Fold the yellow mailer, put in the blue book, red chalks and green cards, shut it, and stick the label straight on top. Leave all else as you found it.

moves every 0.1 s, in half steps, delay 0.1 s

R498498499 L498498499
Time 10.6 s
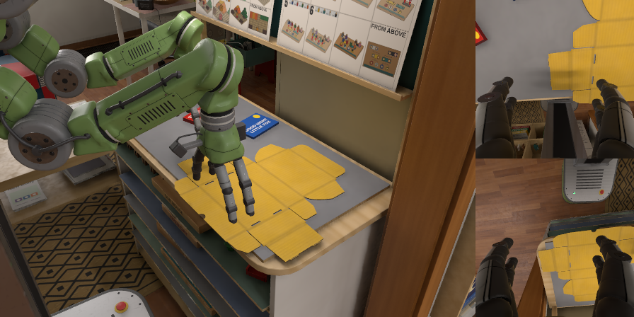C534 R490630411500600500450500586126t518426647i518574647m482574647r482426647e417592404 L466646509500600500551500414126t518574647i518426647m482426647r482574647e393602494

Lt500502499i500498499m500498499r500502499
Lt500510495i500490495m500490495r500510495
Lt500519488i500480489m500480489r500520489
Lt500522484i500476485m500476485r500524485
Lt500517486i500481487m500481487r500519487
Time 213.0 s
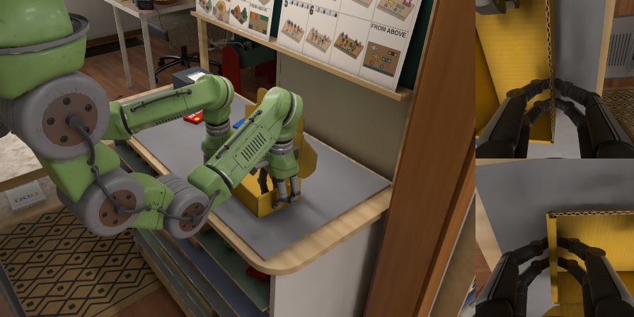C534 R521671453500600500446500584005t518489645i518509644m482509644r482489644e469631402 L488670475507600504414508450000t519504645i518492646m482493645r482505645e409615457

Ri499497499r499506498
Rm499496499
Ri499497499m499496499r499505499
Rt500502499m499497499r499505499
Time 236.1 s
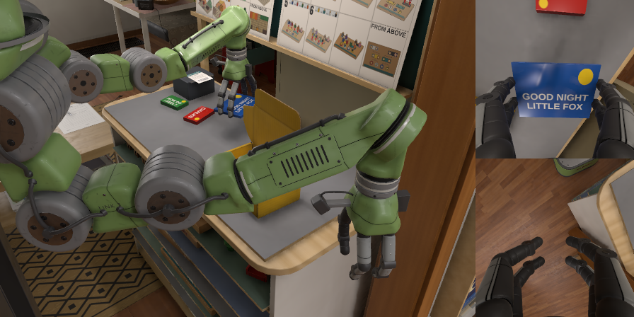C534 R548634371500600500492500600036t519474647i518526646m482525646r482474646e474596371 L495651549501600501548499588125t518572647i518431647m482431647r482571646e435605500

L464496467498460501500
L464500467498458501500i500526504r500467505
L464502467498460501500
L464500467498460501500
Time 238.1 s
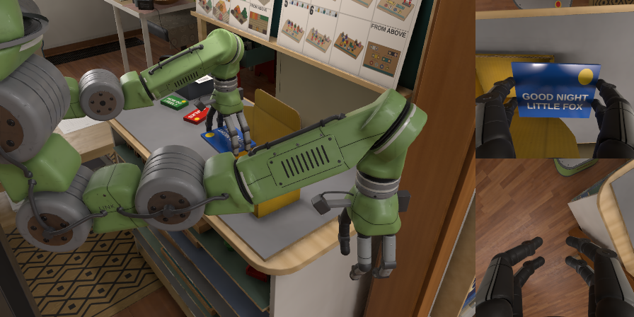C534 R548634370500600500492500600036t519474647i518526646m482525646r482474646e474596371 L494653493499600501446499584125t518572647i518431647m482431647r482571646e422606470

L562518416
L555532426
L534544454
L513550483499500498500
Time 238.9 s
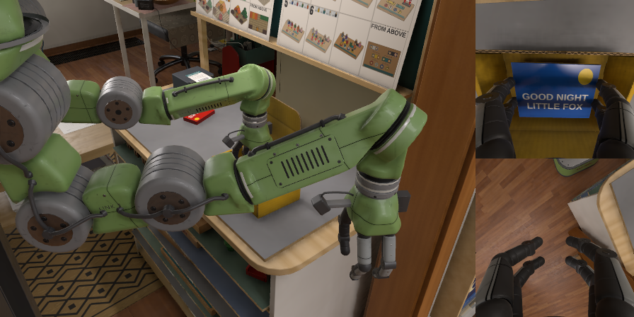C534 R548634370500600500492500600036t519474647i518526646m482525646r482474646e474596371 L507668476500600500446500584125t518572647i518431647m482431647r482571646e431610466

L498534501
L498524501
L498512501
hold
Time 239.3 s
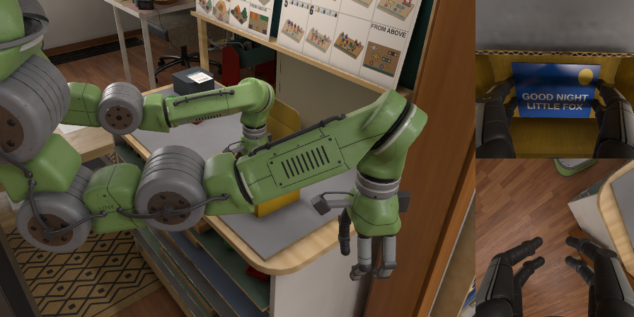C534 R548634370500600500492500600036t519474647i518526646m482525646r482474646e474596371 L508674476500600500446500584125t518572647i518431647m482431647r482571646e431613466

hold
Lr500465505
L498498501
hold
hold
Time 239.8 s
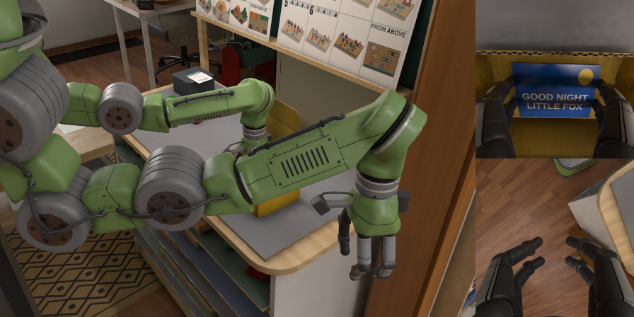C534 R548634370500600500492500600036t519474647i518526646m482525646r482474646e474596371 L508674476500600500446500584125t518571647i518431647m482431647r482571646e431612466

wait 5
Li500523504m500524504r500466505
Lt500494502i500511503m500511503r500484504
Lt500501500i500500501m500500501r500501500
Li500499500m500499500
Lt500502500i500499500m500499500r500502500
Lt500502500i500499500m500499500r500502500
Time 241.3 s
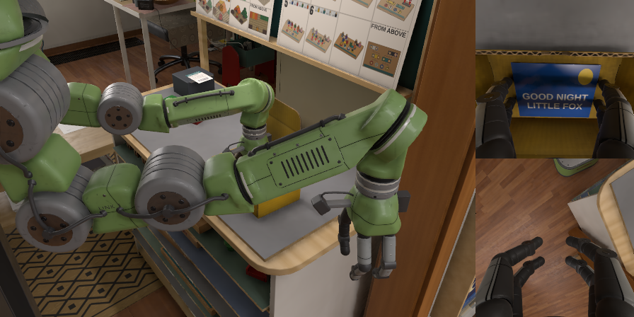C534 R548634370500600500492500600036t519474647i518526646m482525646r482474646e474596371 L508674476500600500446500584126t518579644i518423645m482422645r482578645e431613466

Li500499499m500499499
hold
Lt500499500
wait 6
L498486501
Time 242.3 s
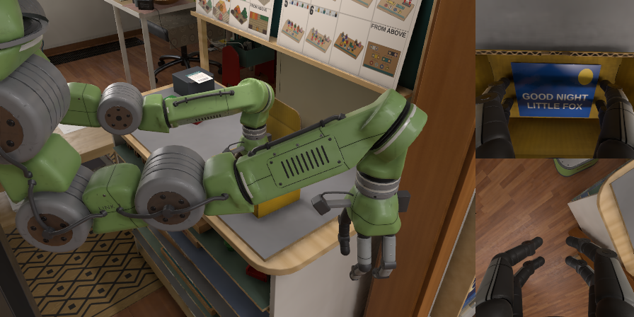C534 R548634370500600500492500600036t519474647i518526646m482525646r482474646e474596371 L508674476500600500446500584126t518578644i518422644m482422644r482579644e431613466

L498468499
L498454499
L498448499
L498446501
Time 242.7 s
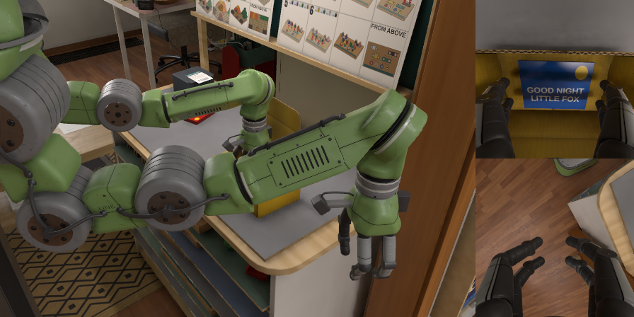C534 R548634370500600500492500600036t519474647i518526646m482525646r482474646e474596371 L508666476500600500446500584126t518578644i518422644m482422644r482579644e431609466

L498444501
L484444520
L463440550
L440454576
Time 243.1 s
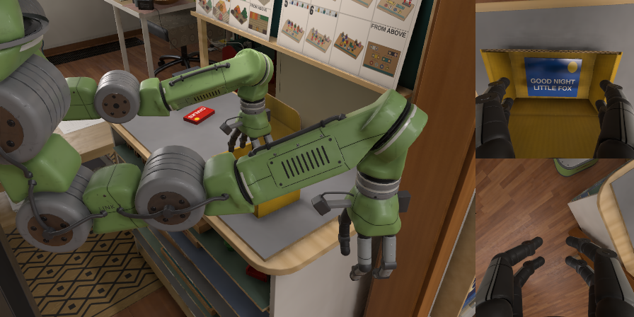C534 R548635370500600500492500600036t519474647i518526646m482525646r482474646e474596371 L504655480501600500446500584126t518578644i518422644m482422644r482579644e428604468

L427476595
L419492606
L419498608
L421498608
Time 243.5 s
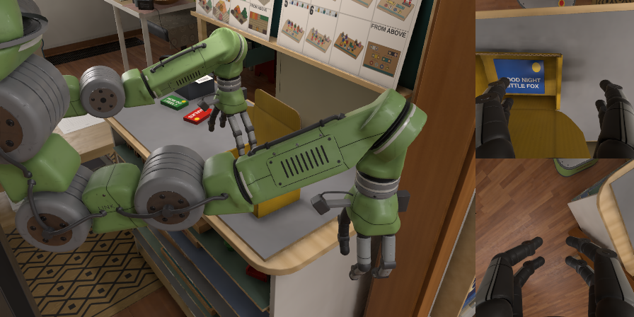C534 R548634370500600500492500600036t519474647i518526646m482525646r482474646e474596371 L489651500501600500446501584126t518578644i518422644m482422644r482579644e418605473

L422498611501498502500
L431498615501494502500
L440500620501488502500
L454500624500482500500
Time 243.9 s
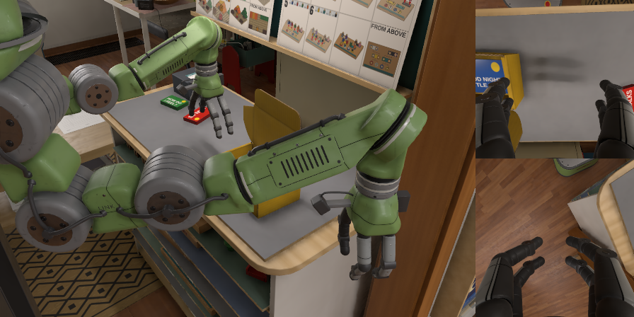C534 R548634370500600500492500600036t519474647i518526646m482525646r482474646e474596371 L474651523500600500443500582126t518578644i518422644m482422644r482579644e413605480

L465500627500478500500
L470500631502474501500
L474502632504472501500
L475502630504472499500
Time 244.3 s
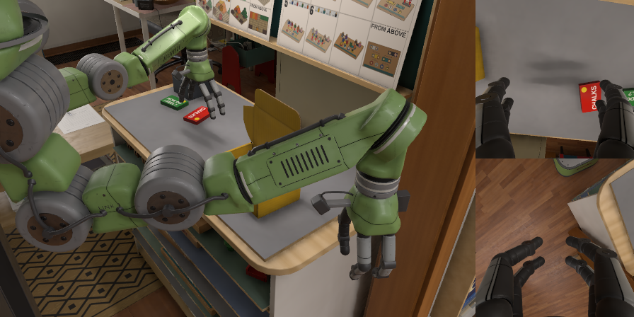C534 R548634371500600500492500600036t519474647i518526646m482525646r482474646e474596371 L468651550500600499430501571126t518578644i518422644m482422644r482579644e416602495

L475500630502472499500
L478504610502478499500
L485510581504484499500
L491512545504490499500
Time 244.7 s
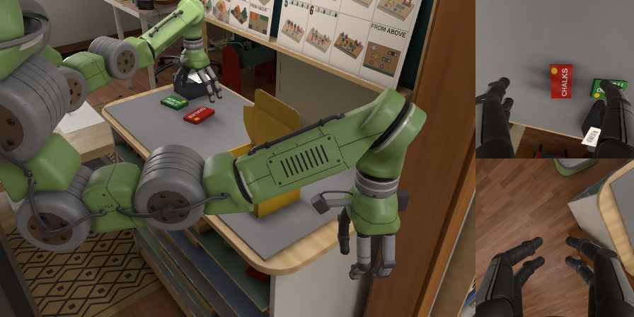C534 R548634371500600500492500600036t519474647i518526646m482525646r482474646e474596371 L463653573500600499419501559126t518578644i518422644m482422644r482579644e419598510

L495506517
hold
Le503516503
Le505514504
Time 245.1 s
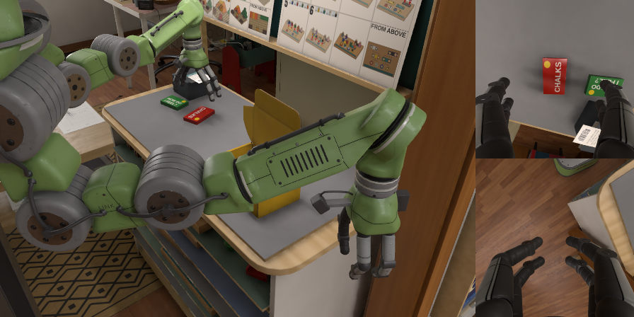C534 R548634371500600500492500600036t519474647i518526646m482525646r482474646e474596371 L463653575500600500418500557126t518578644i518422644m482422644r482579644e419598511

hold
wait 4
L499498498
hold
hold
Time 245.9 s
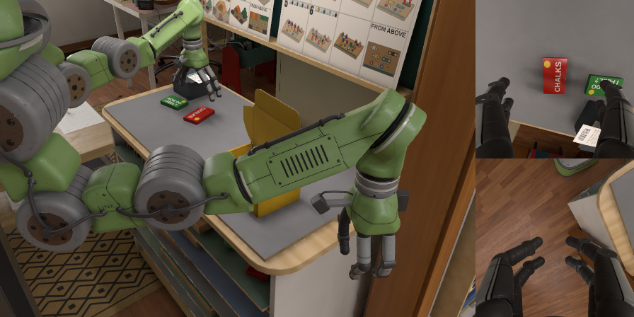C534 R548634371500600500492500600036t519474647i518526646m482525646r482474646e474596371 L463654575500600500418500557126t518578644i518422644m482422644r482579644e420599511

L499500498t500499500
L499510498t500494503i500506503m500506503r500494503
L499524498t500488503i500512503m500511503r500488503
L498540499t500490502i500512502m500511502r500488502
L498550499t500493500i500511500m500511500r500490500
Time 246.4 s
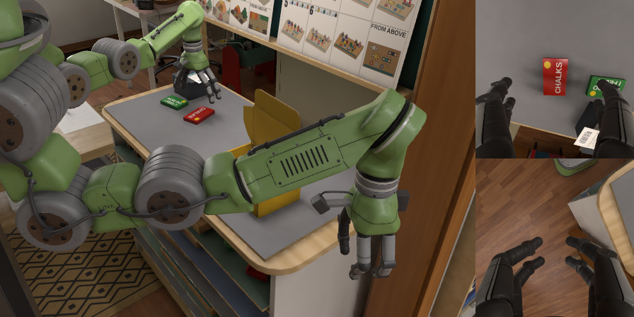C534 R548634371500600500492500600036t519474647i518526646m482525646r482474646e474596371 L463657575500600500418500557123t518569647i518430647m482429647r482570647e420602511

L498554499i500511500m500511500r500489500
L498550499t500496500i500511500m500511500r500488500
L498544499t500493500i500511500m500512500r500488500
L499540498t500491500i500504500m500505500r500495500
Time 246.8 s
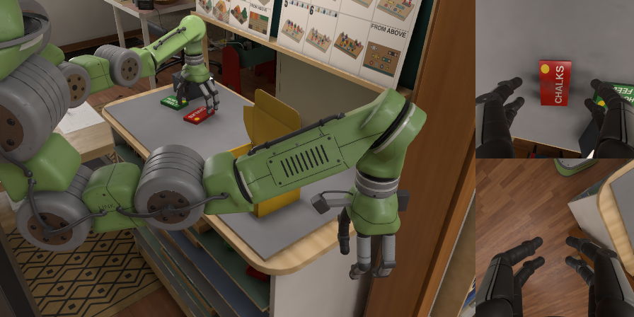C534 R548634371500600500492500600036t519474647i518526646m482525646r482474646e474596371 L463668575500600500418500557103t518563647i518444647m482443647r482556647e419606511

L499532498t500491500i500504500m500505500r500496500
L499522498t500492500
L498510499t500500501i500508500m500508500r500491500
Lt500502500i500501500m500501500r500499500
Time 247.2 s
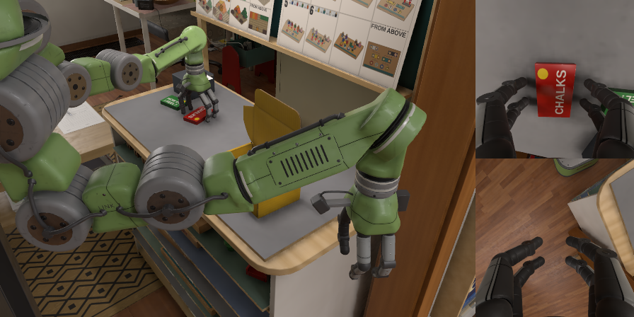C534 R548634371500600500492500600036t519474647i518526646m482525646r482474646e474596371 L463675575500600500418500557087t518552647i518449647m482450647r482551647e420608511

Lt500500499m500501500r500499500
L497500497t500492499i500508500m500507500r500494500
Lt500496500i500499500m500498500r500502500
Lt500499500i500498500
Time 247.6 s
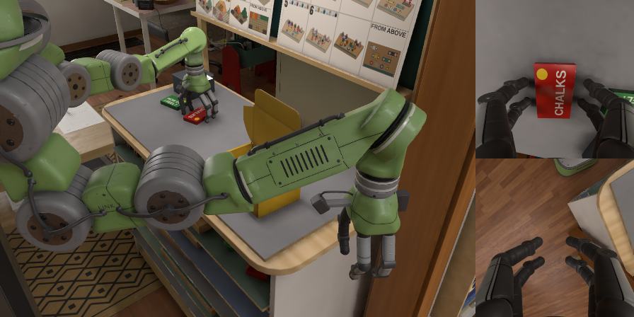C534 R548634371500600500492500600036t519474647i518526646m482525646r482474646e474596371 L463675575500600500418500557081t518549647i518453647m482455647r482546647e419608511

Lt500498500i500502500m500503500r500497500
Lt500492500i500508500m500511500r500490500
Lt500488500i500512500r500488500
Lt500489500i500512500m500512500r500488500
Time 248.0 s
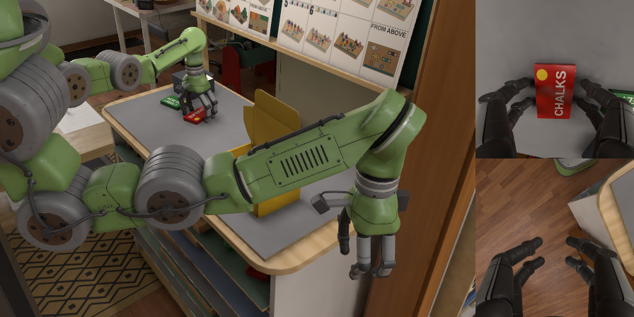C534 R548634371500600500492500600036t519474647i518526646m482525646r482474646e474596371 L463675575500600500418500557072t518544647i518456647m482458647r482543647e419608511

Lt500489500i500512500m500512500r500488500
L498500499t500489500i500512500m500511500r500489500
Lt500495499i500507499m500509498r500492499
Lt500490497i500517496m500519495r500483496
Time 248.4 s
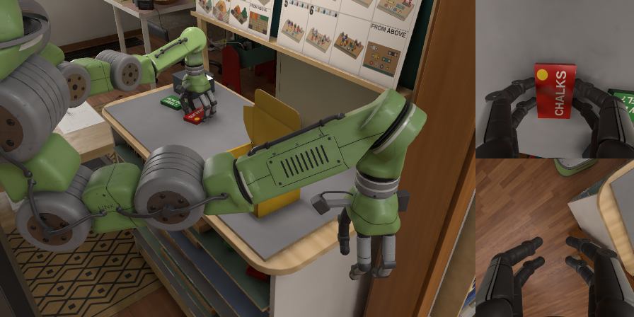C534 R548634370500600500492500600036t519474647i518526646m482525646r482474646e474596371 L463675575500600500418500557056t518535647i518463647m482464647r482535647e419608511

Lt500485495i500525493m500526492r500476493
Li500524494m500525494
Li500522495m500524494
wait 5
L499498498
L499488498
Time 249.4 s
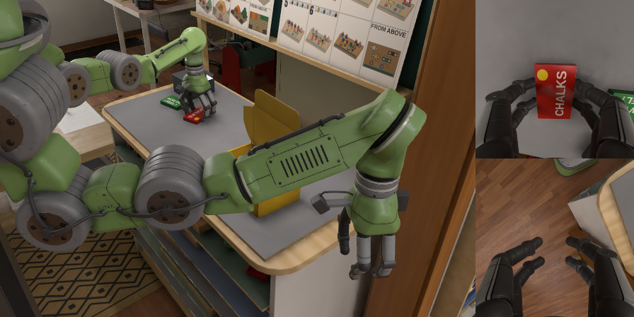C534 R548634371500600500492500600036t519474647i518526646m482525646r482474646e474596371 L463675575500600500418500557055t518535646i518465646m482465646r482535646e419608511

L498474499
L500456500
L498446499
L499440498
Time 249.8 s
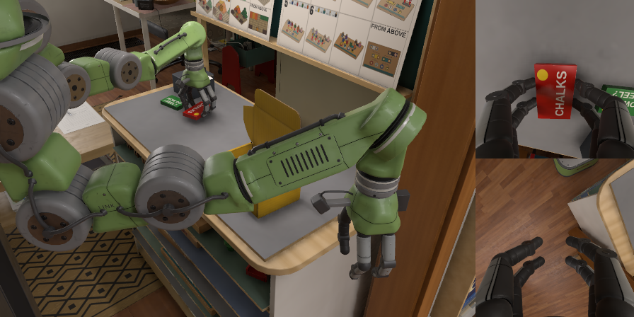C534 R548634371500600500492500600036t519474647i518526646m482525646r482474646e474596371 L463667575500600500418500557055t518535646i518465646m482465646r482535646e419606510

L498444499
L498464499
hold
hold
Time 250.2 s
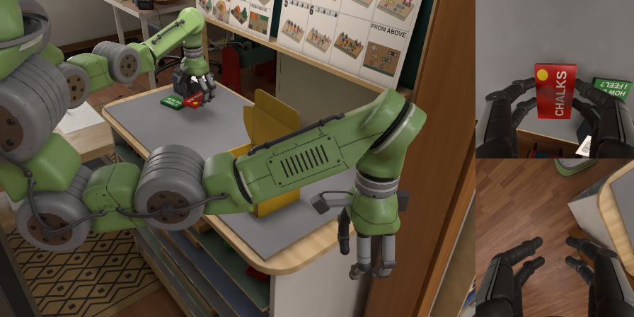C534 R548634371500600500492500600036t519474647i518526646m482525646r482474646e474596371 L463660575500600500418500557055t518535646i518465646m482465646r482535646e419602511

hold
L499474498e504494501
L499452489500502500500e502488499
L504448457500508500500
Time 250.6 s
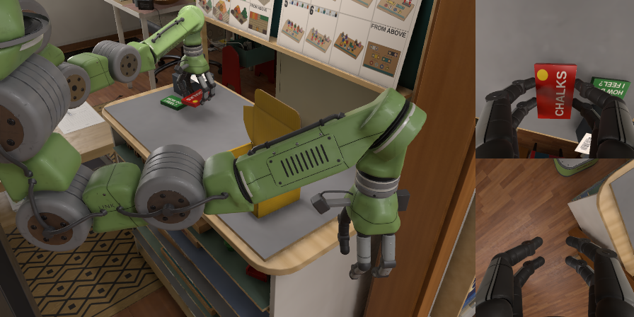C534 R548634371500600500492500600036t519474647i518526646m482525646r482474646e474596371 L463655575500600500418500558055t518535646i518465646m482465646r482535646e419601510

L506462421499516502500
L511478397500522500500
L511490389498524499500
L512498387498524501500
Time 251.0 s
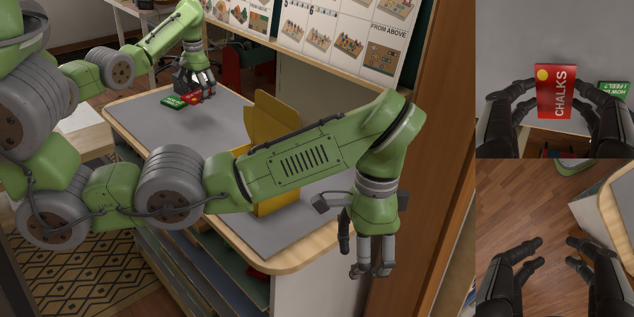C534 R548634370500600500492500600036t519474647i518526646m482525646r482474646e474595371 L465650556501600501427500568055t518535646i518465646m482465646r482535646e416604497

L511498389498524501500
L511500389498524501500
L513500389498524501500
L523502390498520501500
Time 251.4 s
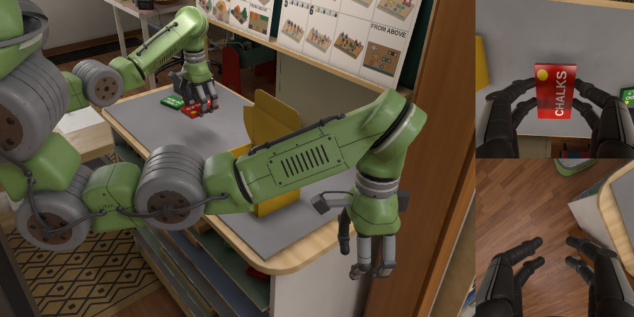C534 R548634371500600500492500600036t519474647i518526646m482525646r482474646e474595371 L469650533500600501439499580055t518535646i518465646m482465646r482535646e412606483

L533502393496516501500
L546502399496510501500
L554504405
L562504410498502499500
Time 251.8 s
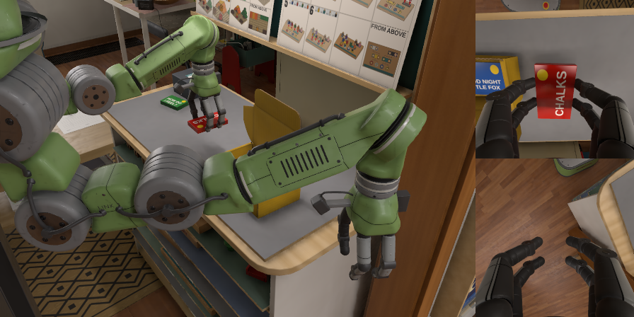C534 R548634370500600500492500600036t519474647i518526646m482525646r482474646e474596371 L478650513500600501446499584055t518535646i518465646m482465646r482535646e413605476

L563504410
L563502410
L563502410
L563502410
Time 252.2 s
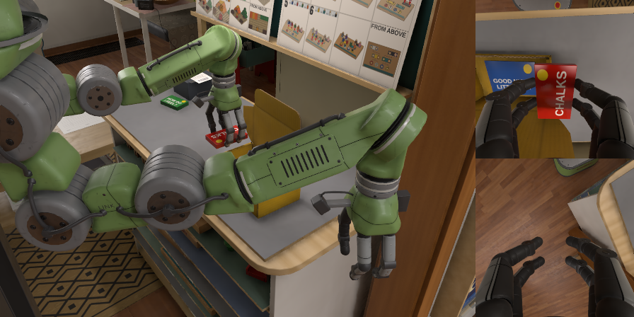C534 R548634370500600500492500600036t519474647i518526646m482525646r482474646e474596371 L492651494500600500446499584055t518535646i518465646m482465646r482535646e420603471

L563506412
L561518418
L554532430
L531546457
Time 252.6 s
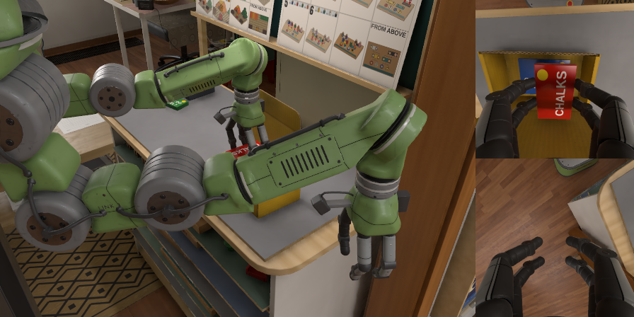C534 R548634370500600500492500600036t519474647i518526646m482525646r482474646e474596371 L506655477499600500446499584055t518535646i518465646m482465646r482535646e430602467

L511550484
L498546499
L497540503
L498538501
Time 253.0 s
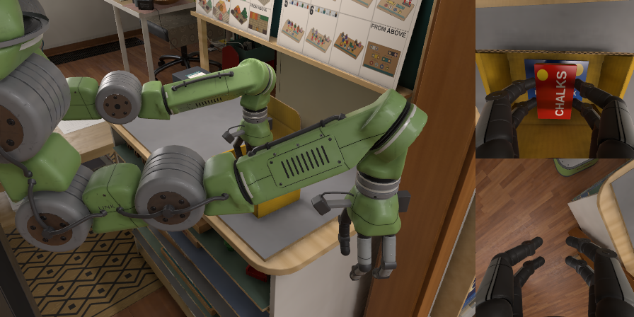C534 R548634370500600500492500600036t519474647i518526646m482525646r482474646e474596371 L508665475500600500446500584055t518535646i518465646m482465646r482535646e431606466

L498534501
L498528501
L498520501
L498510499
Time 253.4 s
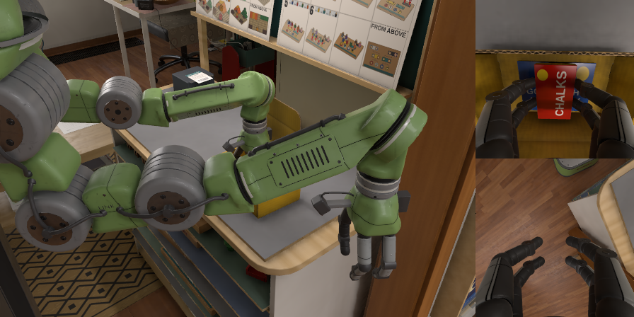C534 R548634370500600500492500600036t519474647i518526646m482525646r482474646e474596371 L508671475500600500446500584055t518535646i518465646m482465646r482535646e431609466

hold
L498498501
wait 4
L497498503
hold
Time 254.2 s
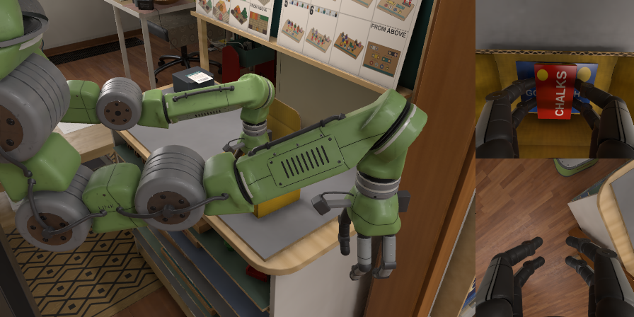C534 R548634370500600500492500600036t519474647i518526646m482525646r482474646e474596371 L508672475500600500446500584055t518535646i518465646m482465646r482535646e431609466

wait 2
Lt500492499i500512498m500512498r500488498
Lt500501500i500501500m500501500r500499500
Li500499500m500499500r500501500
Lt500501500i500499500m500499500r500501500
Lt500501500i500498500m500498500r500501500
Lt500502500i500498500m500498500r500502500
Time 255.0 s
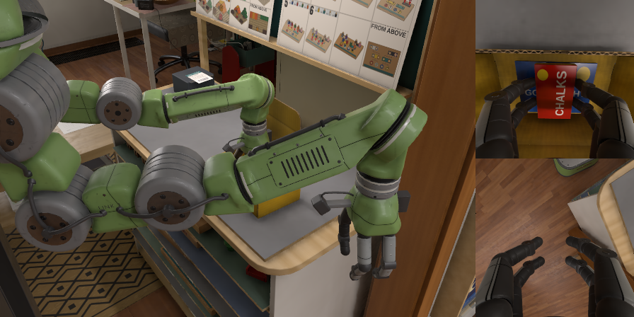C534 R548634370500600500492500600036t519474647i518526646m482525646r482474646e474596371 L508672476500600500446500584059t518538646i518463647m482463647r482538647e431609466

Lt500508500i500491500m500491500r500508500
Lr500508500
Li500494500m500494500
hold
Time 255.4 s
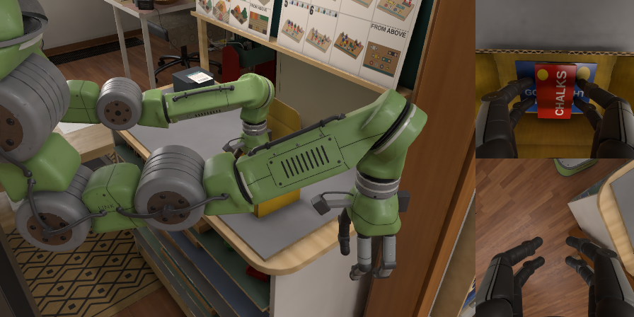C534 R548634370500600500492500600036t519474647i518526646m482525646r482474646e474596371 L508672476500600500446500584074t518545646i518455647m482455647r482544647e431609466

hold
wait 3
L496486501
L496460501
L498440501
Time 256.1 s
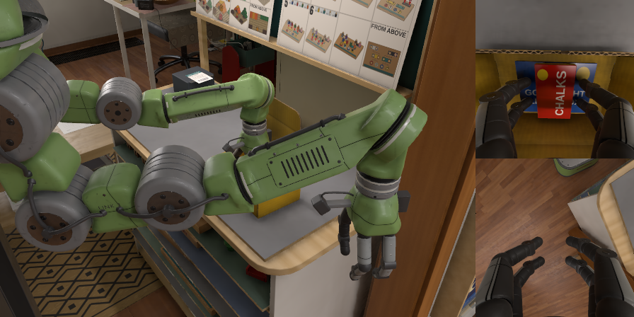C534 R548634370500600500492500600036t519474647i518526646m482525646r482474646e474596371 L507670476500600500446500584075t518545646i518454647m482454647r482546647e430608466

L498434501
L487436517
L466438546
L442452577
